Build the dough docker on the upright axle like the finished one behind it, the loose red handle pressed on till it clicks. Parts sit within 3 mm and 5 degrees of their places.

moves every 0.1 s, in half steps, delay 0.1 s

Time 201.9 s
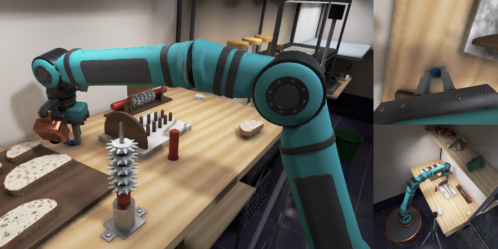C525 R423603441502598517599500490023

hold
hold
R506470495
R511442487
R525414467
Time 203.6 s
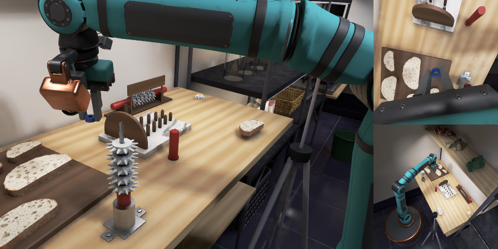C525 R453562398501598518599500490023

R569428405
R569430404
R569432405
R565442409
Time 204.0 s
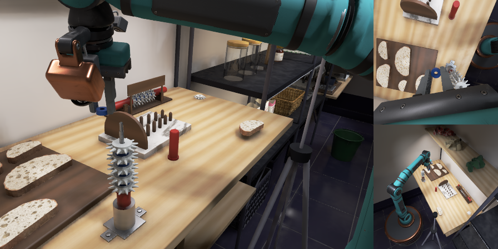C525 R464550381501598518599500490023

R560458417
R550486435
R537510452
R523516471
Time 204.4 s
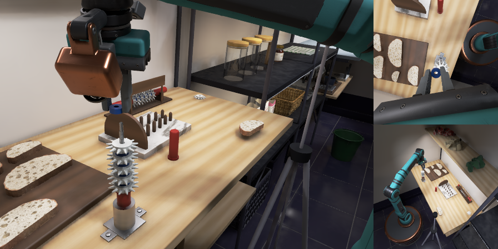C525 R474544367501598518599500490023

hold
hold
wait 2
R502500500
R502504500
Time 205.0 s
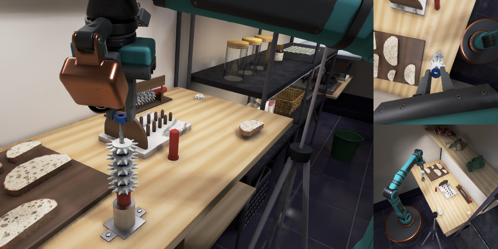C525 R475546365502598517599500490023

R502508500
R502510502
R504510502
R504510502
